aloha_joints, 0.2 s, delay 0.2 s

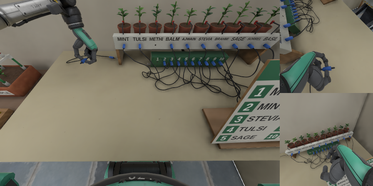R joints 96 83 -19 119 -75 106 -90, 365 -289 426, 21 62 -76, 83 -52 -20, 14, tips 17 26 106, 17 68 108, 6 43 74, -10 41 66, -22 39 60. L joints 111 35 -101 57 -66 101 123, 558 268 116, -34 46 -82, 1 87 49, 2, tips 17 -34 106, 24 -57 108, 6 -46 62, -10 -43 55, -22 -42 51. Torso joints 178. Base. Head 0 43. Camera 170 0 410, 57 0 -82, 0 -100 0
[1.936, 0.610, -1.762, 0.999, -1.153, 1.756, 2.151, 0.02, 0.017, -0.034, 0.106, 0.024, -0.057, 0.108, 0.006, -0.046, 0.062, -0.010, -0.043, 0.055, -0.022, -0.042, 0.051, 1.676, 1.440, -0.335, 2.079, -1.306, 1.856, -1.565, 0.15, 0.017, 0.026, 0.106, 0.017, 0.068, 0.108, 0.006, 0.043, 0.074, -0.010, 0.041, 0.066, -0.022, 0.039, 0.060, 0.178, 0.000, 0.000, 0.000, 0.001, 0.750]

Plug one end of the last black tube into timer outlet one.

[1.999, 0.585, -1.805, 1.102, -1.277, 1.809, 2.005, 0.00, 0.019, -0.045, 0.100, 0.021, -0.046, 0.101, 0.006, -0.045, 0.062, -0.010, -0.044, 0.055, -0.021, -0.042, 0.050, 1.676, 1.440, -0.335, 2.080, -1.306, 1.856, -1.564, 0.15, 0.017, 0.027, 0.105, 0.017, 0.068, 0.108, 0.006, 0.043, 0.074, -0.010, 0.040, 0.065, -0.021, 0.039, 0.060, 0.178, 0.000, 0.000, 0.000, 0.000, 0.749]
